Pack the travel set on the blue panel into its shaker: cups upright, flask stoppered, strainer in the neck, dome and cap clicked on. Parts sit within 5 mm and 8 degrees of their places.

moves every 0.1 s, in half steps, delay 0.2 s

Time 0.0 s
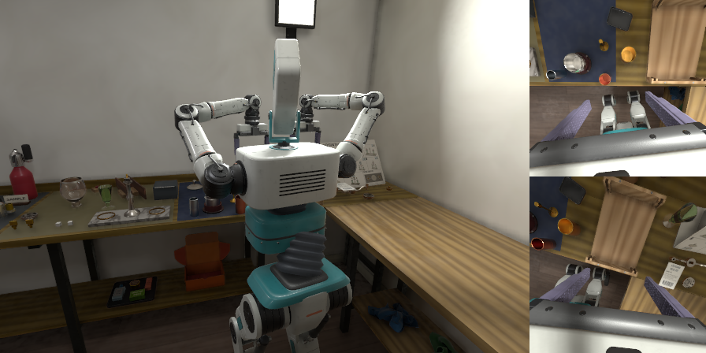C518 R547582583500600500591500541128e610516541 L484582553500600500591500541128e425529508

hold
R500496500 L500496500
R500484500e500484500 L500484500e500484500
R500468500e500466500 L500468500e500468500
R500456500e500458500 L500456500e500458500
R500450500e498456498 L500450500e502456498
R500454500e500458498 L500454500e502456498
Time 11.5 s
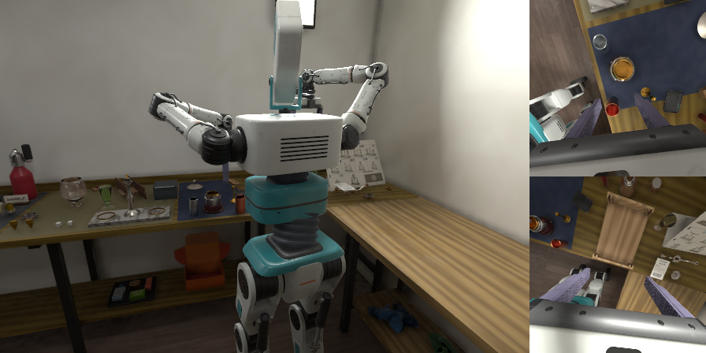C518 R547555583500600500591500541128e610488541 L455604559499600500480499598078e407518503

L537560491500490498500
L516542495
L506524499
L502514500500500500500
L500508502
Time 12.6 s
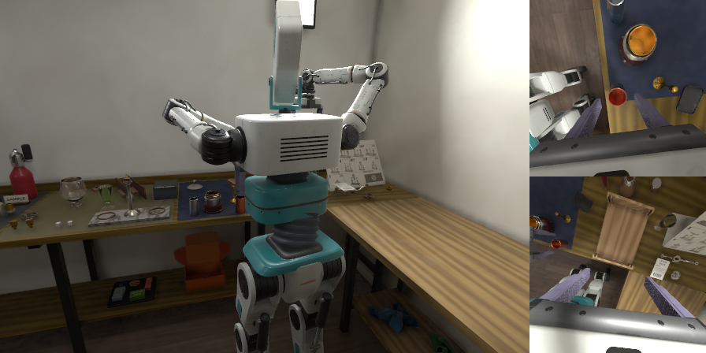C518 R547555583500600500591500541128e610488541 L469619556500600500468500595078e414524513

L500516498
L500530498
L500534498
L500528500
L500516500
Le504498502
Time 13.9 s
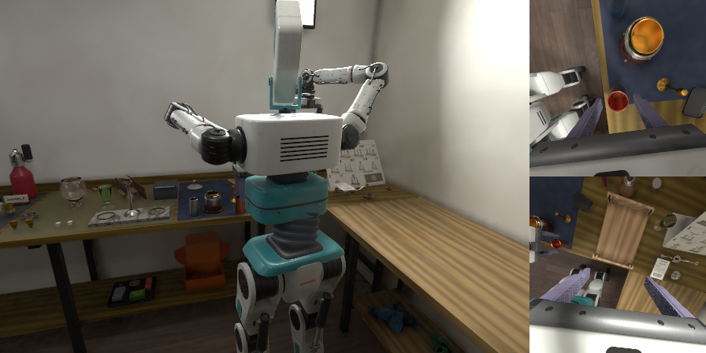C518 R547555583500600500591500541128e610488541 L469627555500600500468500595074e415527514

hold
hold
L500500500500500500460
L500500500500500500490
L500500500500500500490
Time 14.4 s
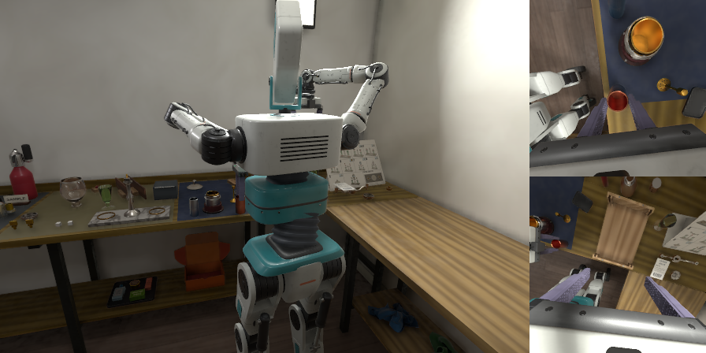C518 R547555583500600500591500541128e610488541 L469627555500600500468500595049e415527514

L500490500500500500490
L500476500
L498454502
L494432501500498500500
L488414501498496500500
L482406504498496500500
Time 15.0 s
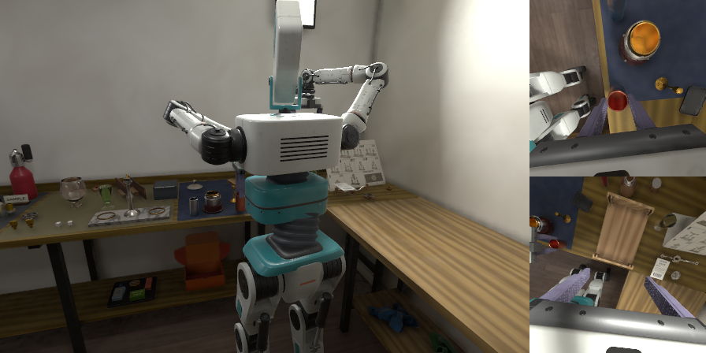C518 R547555583500600500591500541128e610488541 L469621555500600500468499595049e415524513

L469406507500496500500e487456467
L457410508500496500500e485460463
L445418511500494500500
L432432514
L418454517500496500500
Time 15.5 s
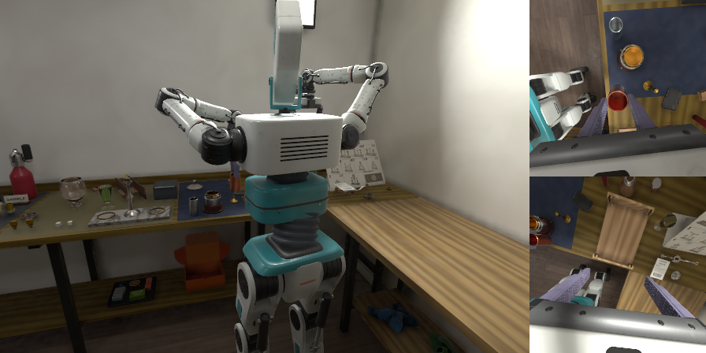C518 R547555583500600500591500541128e610488541 L461594557500600500464500593049e409512502

L408480518500496500500
L416514517500496502500
L436548514500496502500
L461560509500496502500
L482548504e494516501
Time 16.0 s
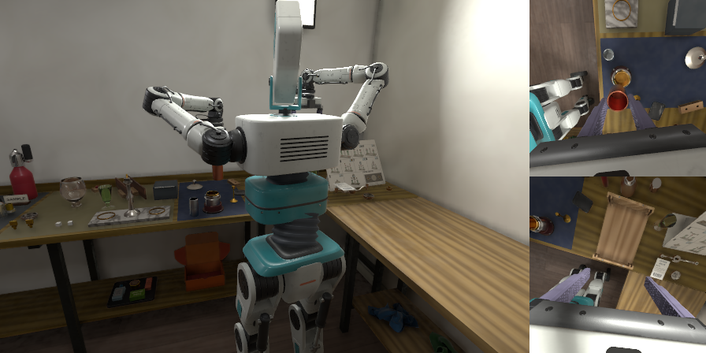C518 R547555583500600500591500541128e610488541 L439589562500600500460500592049e402516496

L494530501e498506502
L500516500e500504502
L500510500e500500500
Le500500500
hold
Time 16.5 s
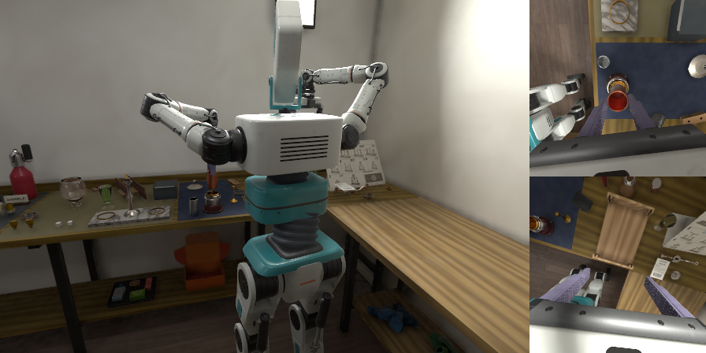C518 R547555583500600500591500541128e610488541 L435598562500600500459500591049e401519496

hold
L500516500
L500532502
L500538502
L500540502
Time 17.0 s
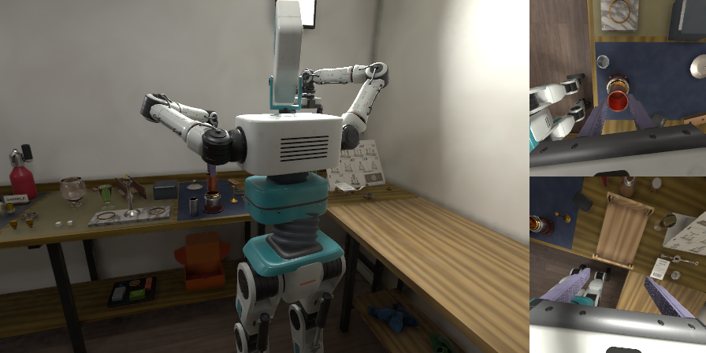C518 R547555583500600500591500541128e610488541 L435601562500600500459500591049e401519497

L500552500
L500560500
L500560500
L500552500
L500538500
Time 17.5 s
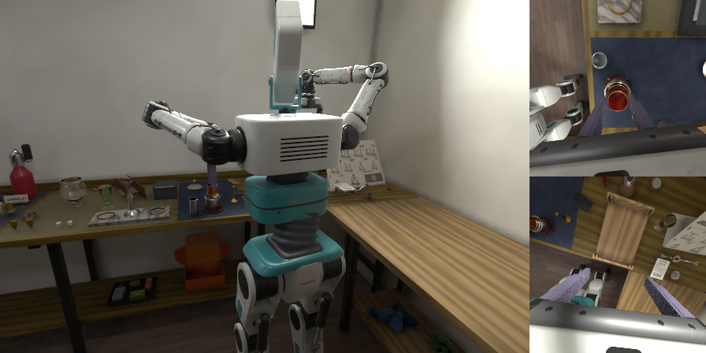C518 R547555583500600500591500541128e610488541 L435617563500600500459500591049e401527500

L500524500
L500512500
hold
hold
L500500500500500500520
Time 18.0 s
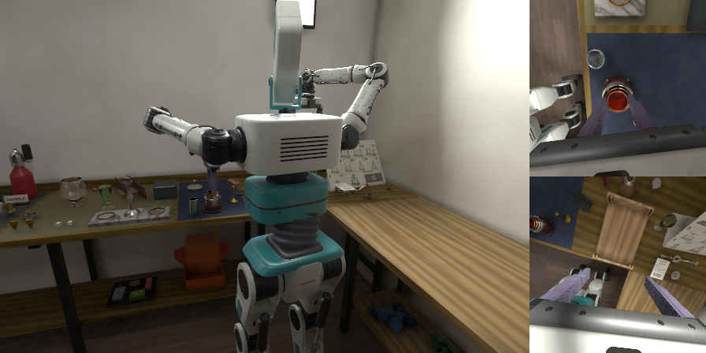C518 R547555583500600500591500541128e610488541 L435623563500600500459500591049e401530501

hold
hold
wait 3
L500494500
L498472498
L493448493e495470484
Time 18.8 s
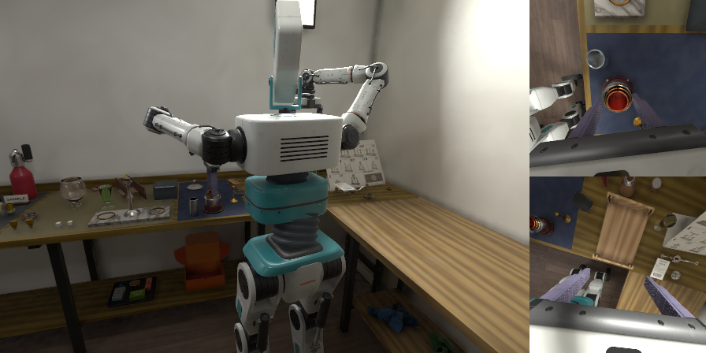C518 R547555583500600500591500541128e610488541 L435623563500600500459500591069e401530501

L478432480e487464467
L463430465e477466448
L446454449
L435486438
L439524442
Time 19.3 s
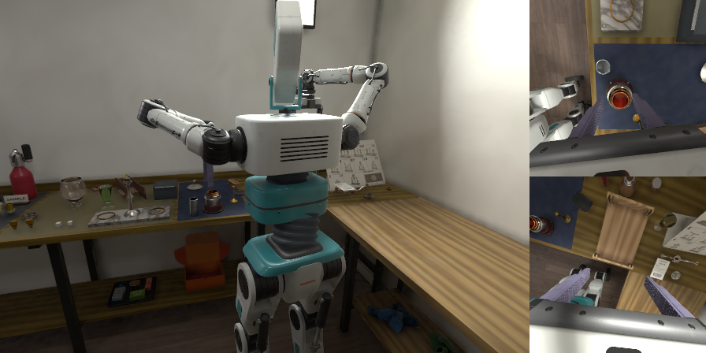C518 R547555583500600500591500541128e610488541 L429608557500600501459499591069e395522489

L454548456
L472550473498500500500
L489538491
L496522498
L500512500
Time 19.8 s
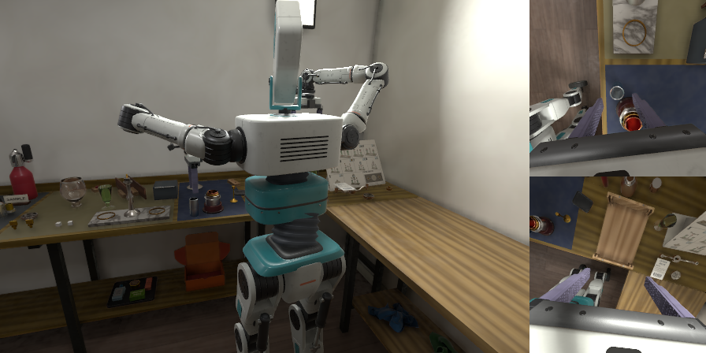C518 R547555583500600500591500541128e610488541 L417615546500600500459500591069e390527478

L500506500
hold
hold
L500516500500500500496
L502532498
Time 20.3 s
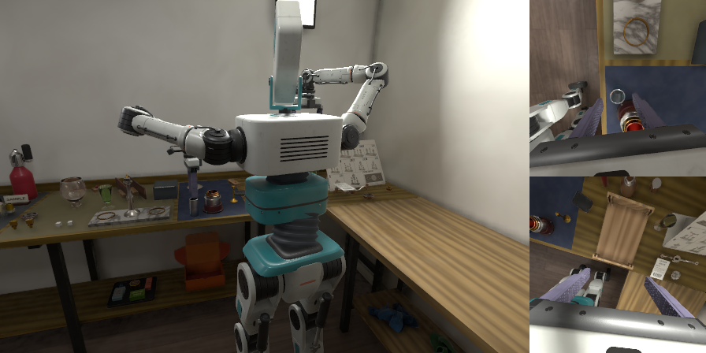C518 R547555583500600500591500541128e610488541 L416618545500600500459500591069e389529479

L502534498
L500528500e501502506
L500516500e502498504
hold
hold
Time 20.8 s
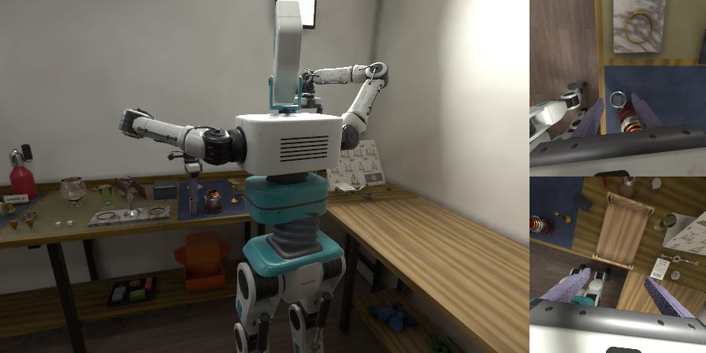C518 R547555583500600500591500541128e610488541 L416626545500600500459500591065e390531481

hold
L500500500500500500460
L500500500500500500460
L500500500500500500460
hold
L500500500500500500460
L500500500500500500460
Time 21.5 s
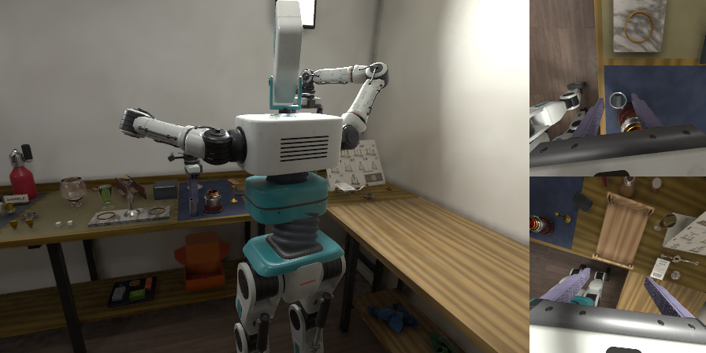C518 R547555583500600500591500541128e610488541 L416626545500600500459500591041e390531481

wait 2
L500492500
L500476502
L500454502
L502432502
L505416507
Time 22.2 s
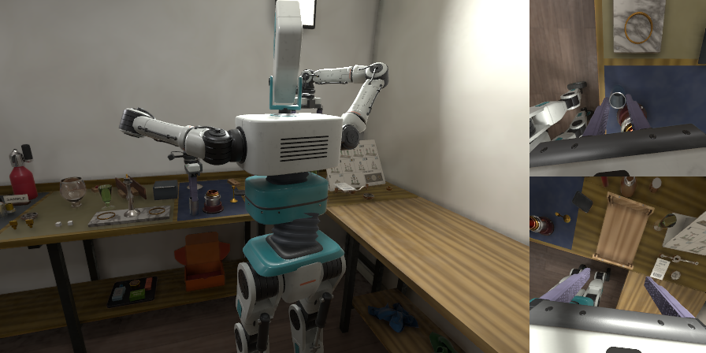C518 R547555583500600500591500541128e610488541 L416622545500600500459500591038e389529479

L511408511
L519406518e515458507
L528408525e521456518
L539422536e527462535
L552440549e535468553
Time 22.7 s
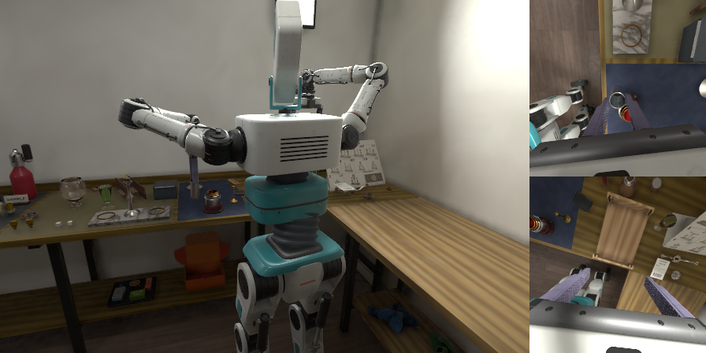C518 R547555583500600500591500541128e610488541 L419601548500600500459500591038e391521479

L558474553e537482559
L556514551e533498557
L539538538
L518536520
L506526505
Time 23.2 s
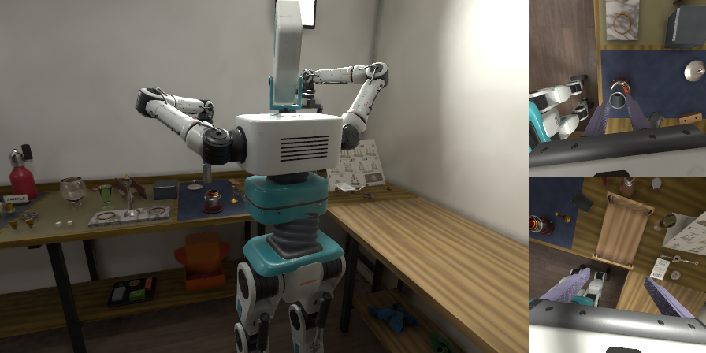C518 R547555583500600500591500541128e610488541 L434591561500600499459501591038e402516495

L502516500
L500510500
hold
hold
hold
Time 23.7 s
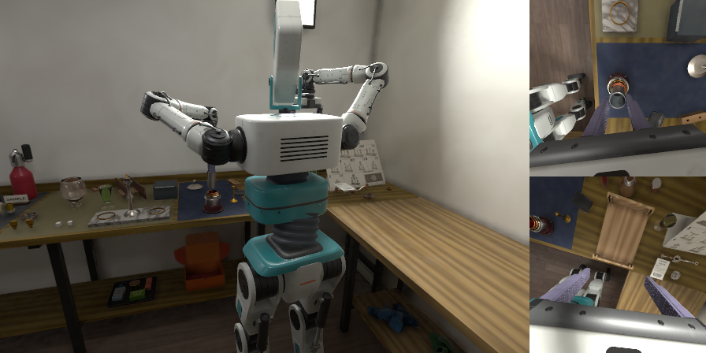C518 R547555583500600500591500541128e610488541 L435596562500600500459500591038e402517496

L500516502
L502532504
L502540504
L502542502
L502552500
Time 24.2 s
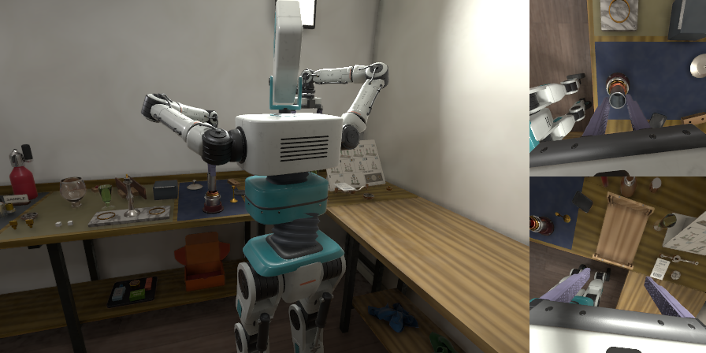C518 R547555583500600500591500541128e610488541 L435602563500600500459500591038e402520498

L500562498
L500562500
L500554502e501520510
L500540500e501512506
L500526500e500508502
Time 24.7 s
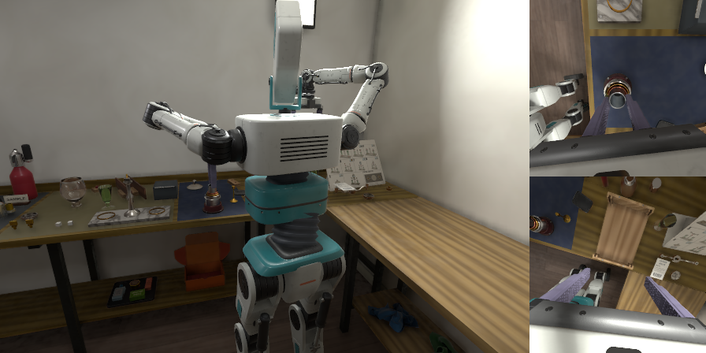C518 R547555583500600500591500541128e610488541 L435616563500600500459500591038e401526500

L500512500
hold
hold
L500500500500500500520
hold
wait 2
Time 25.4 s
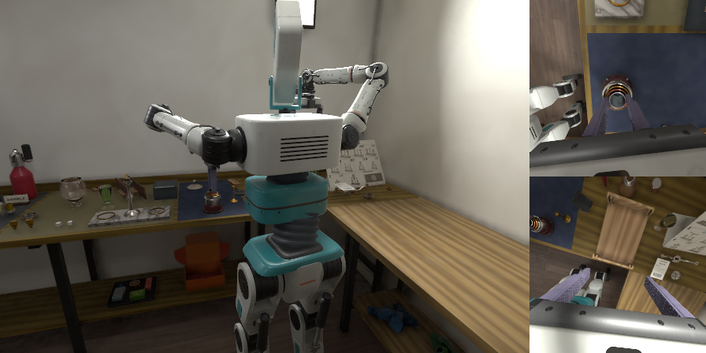C518 R547555583500600500591500541128e610488541 L435621563500600500459500591038e402528501

hold
hold
L500496500
L496472496
L489446491
L470432475
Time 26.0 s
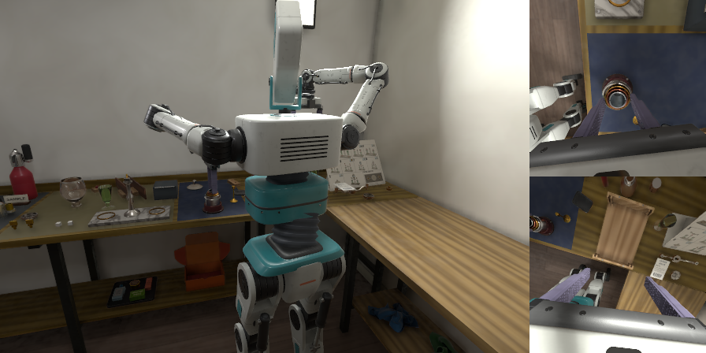C518 R547555583500600500591500541128e610488541 L435619563500600500459500591058e401527500

L451430460
L435446446
L425466437e463492418
L422484433e465500415
L420494433e469510415
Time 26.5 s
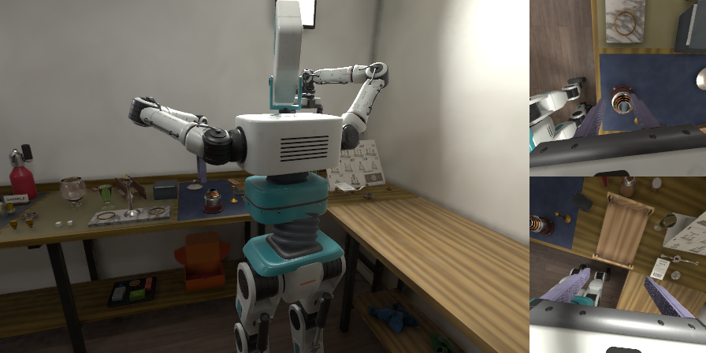C518 R547555583500600500591500541128e610488541 L423604553500600501459500591058e395522487

L418502432e473520415
L418506432e479524418
L419510435e485526422
L420514433e489530423
L420514433e493534423
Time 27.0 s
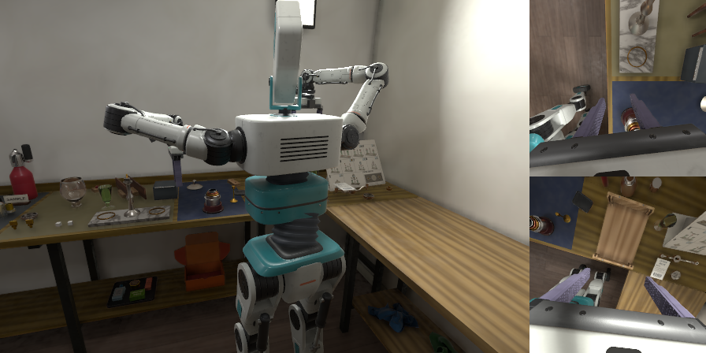C518 R547555583500600500591500541128e610488541 L400603534500600501459500591058e387525463

L420516433e498534430
L419520435e502538436
L423520437
L436516446
L453510462
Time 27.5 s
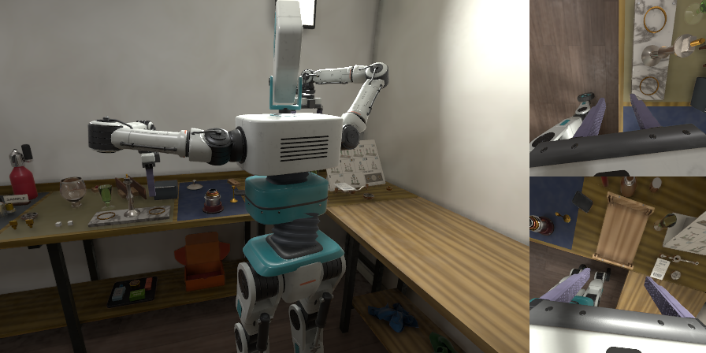C518 R547555583500600500591500541128e610488541 L376608514500600500459500591058e385537440

L474506480
hold
L500500500500500500500
hold
hold
B500500498
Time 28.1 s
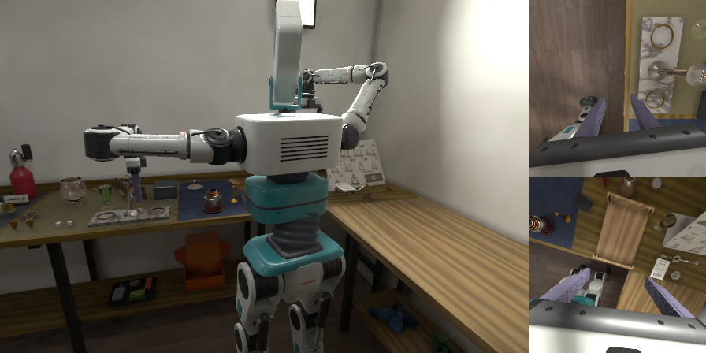C518 R547555583500600500591500541128e610488541 L370610509500600500459500591058e386540436

B500500493
B500500488
B500500483
B500500478
L500500502 B500500474
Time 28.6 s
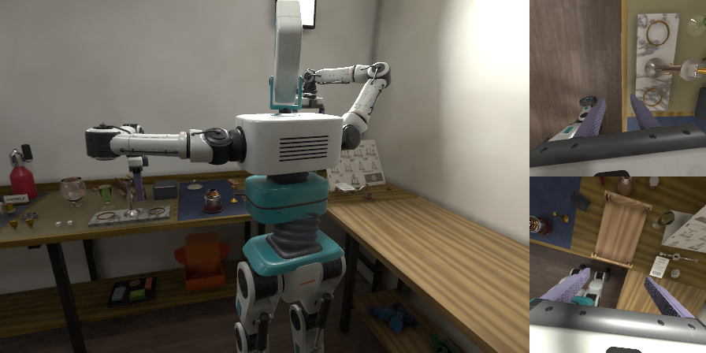C518 R550555582500600500592500539128e611488540 L371610513500600500462500592058e386539438

R502500500 B500500469
B500500464
L502500500 B500500460
B500500456
B500500452
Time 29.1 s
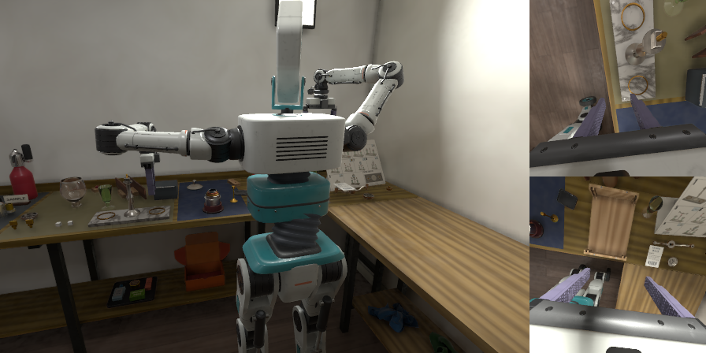C518 R564555578500600500596500527128e619488529 L377610531500600500473500596058e383539454

L500500502 B500500448
B500500444
B500500440
B500500437
R502500498 B500500434
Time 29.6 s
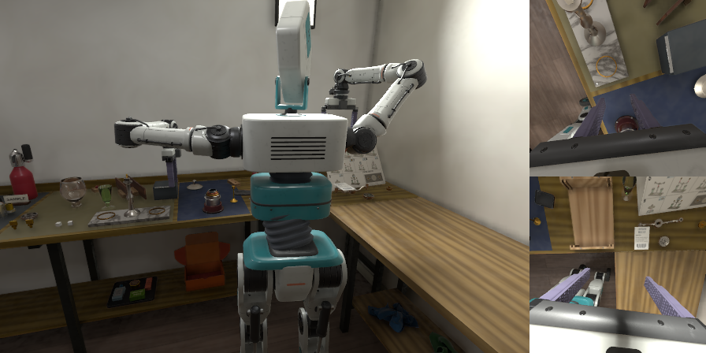C518 R585555568500600500600500508128e629488510 L393610558500600500492500600058e383539480

B500500431
B500500428
B500500425
B500500423
L502500500 B500500421
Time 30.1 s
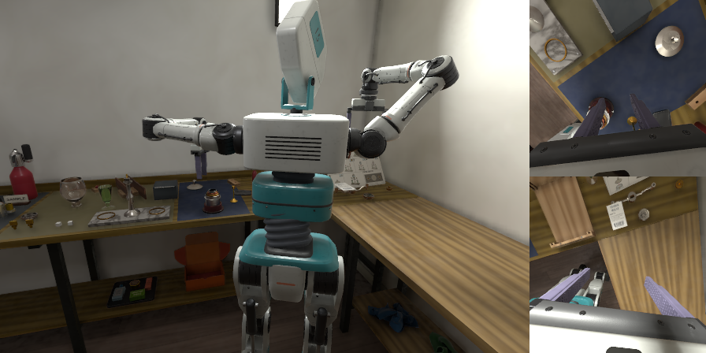C518 R612555545500600500598500478128e637488474 L425610592500600500522500598058e394539523

B500500420
B500500418
B500500417
B500500416
B500500415
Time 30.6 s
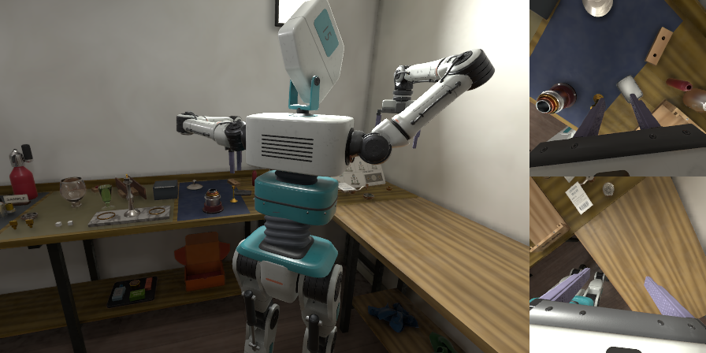C518 R629555517500600500588500452128e635489445 L463610614500600500548500588058e412539553

B500500415
B500500415
B500500415
B500500416
B500500417
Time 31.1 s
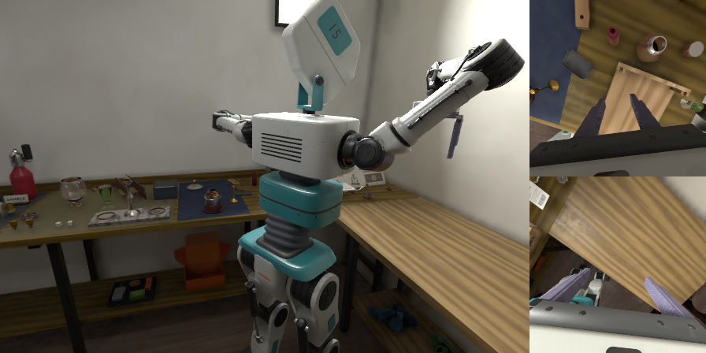C518 R640555479500600500568500426128e621489410 L514610625500600500574500568058e445539584

B500500418
B500500419
B500500420
B500500422
B500500425
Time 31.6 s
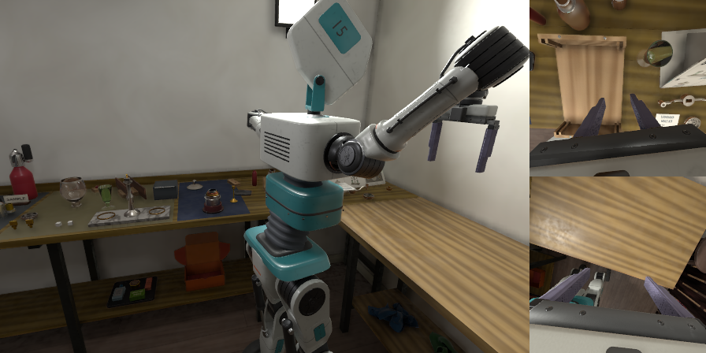C518 R636555438500600500538500408128e592489376 L568610618500600500592500538058e494539604

B500500427
B500500430
B500500433
B500500436
B500500439
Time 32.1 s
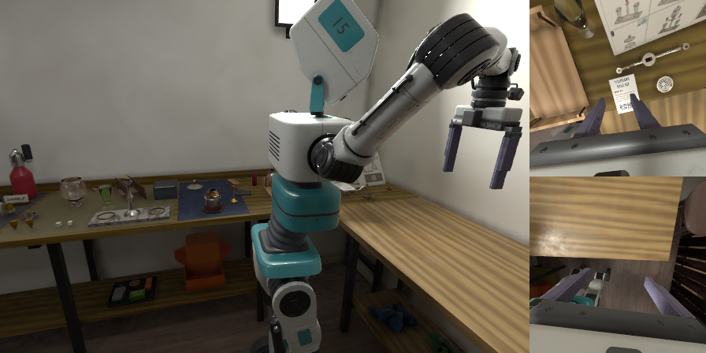C518 R625555410500600500514500401128e570489363 L604610601500600500599500514058e526539607

B500500443
L500500502 B500500446
R500500502 B500500450
B500500454
L498500500 B500500459
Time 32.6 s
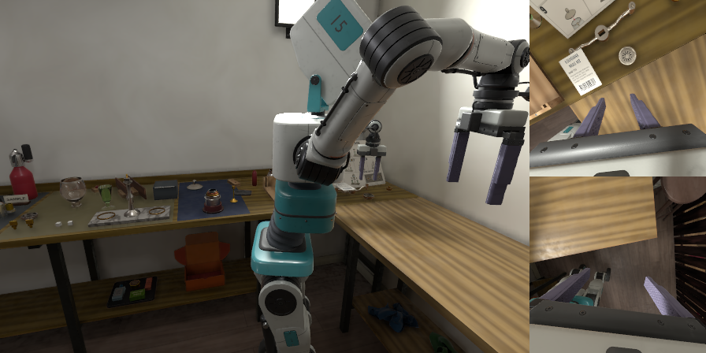C518 R608555387500600500490500401128e540488354 L634610578500600500599500489058e563539600

B500500463
B500500468
R502500500 L500500502 B500500472
B500500477
B500500481
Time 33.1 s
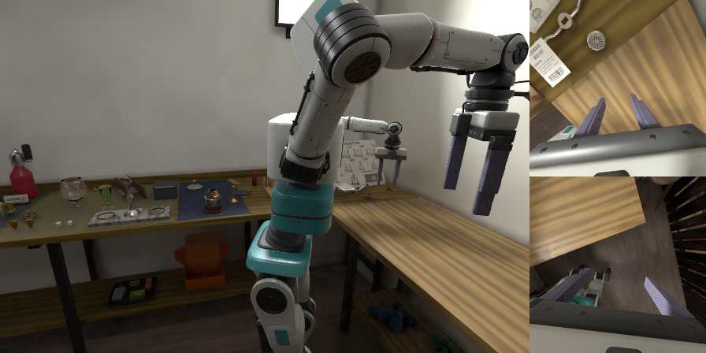C518 R597555376500600500477500403128e527488352 L647610562500600500597500477058e578539595

B500500486
L500500502 B500500491
hold
B496500503
B487500512
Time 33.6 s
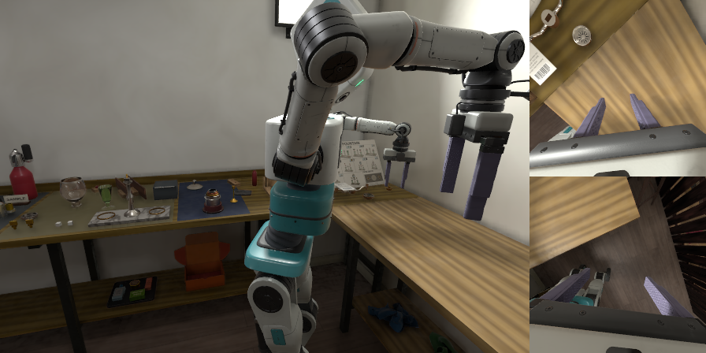C518 R592555372500600500472500404128e520488352 L652610555500600500596500471058e586539591

R498498502 L498498500 B476500521
R496496504 L494498501 B465499530
R498498504 B456498538
L498498502 B448498545
L498498502 B442498550
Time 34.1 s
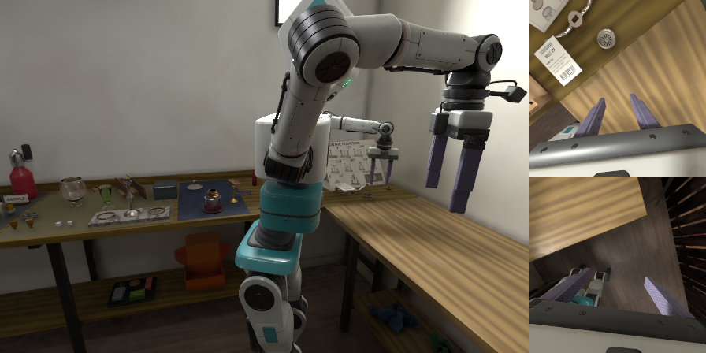C518 R587555383500600500480500402128e516488356 L629610571500600500598500480058e560540600

B438497554
B435496556
B434496557
R500500500 B436497556
B439497554
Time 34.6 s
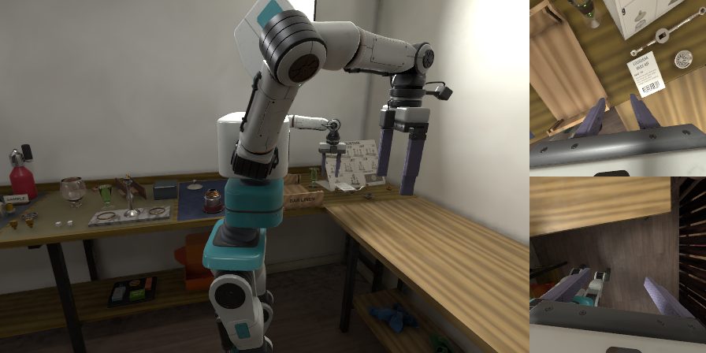C518 R571555403500600500499500400128e508488363 L578610595500600499600500499058e511540610

B443497550
B449497545
B457498538
R502502498 B465499530
L504502500 B475500522
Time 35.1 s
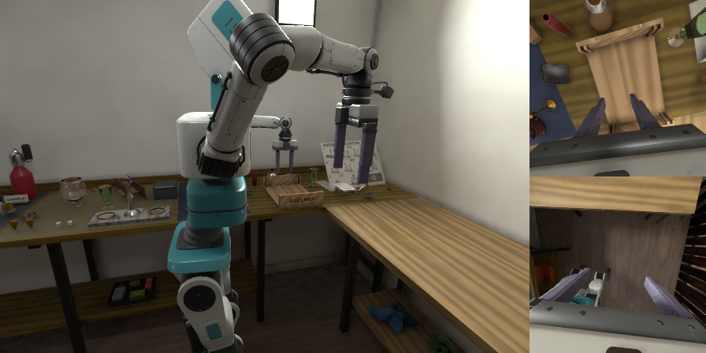C518 R549554420500600500519500402128e495488369 L517610610501600500598499519058e442540610

B486500513
R504502498 L504502498
R504502498 L506502499
hold
hold
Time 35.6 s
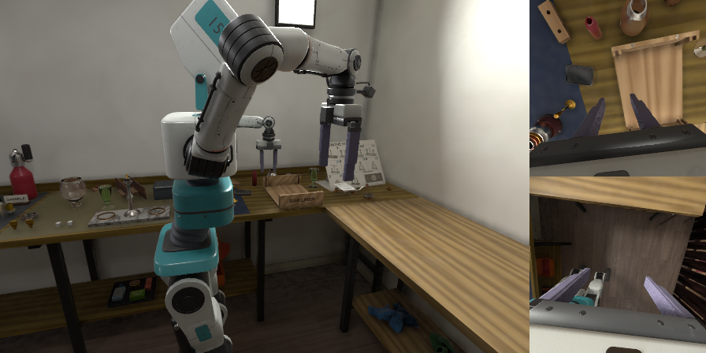C518 R545555423500600500524500403128e492488369 L504610611500600500597500523058e429540609

hold
hold
hold
L488496521500500500485
L476492546
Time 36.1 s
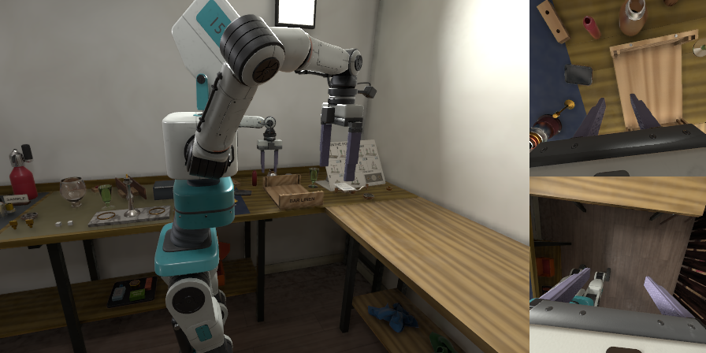C518 R545555423500600500524500403128e492488369 L504610611500600500597500523058e429539609

L464488567
L459486581500498500500
L454488586
L454492586502498500500
L454498588
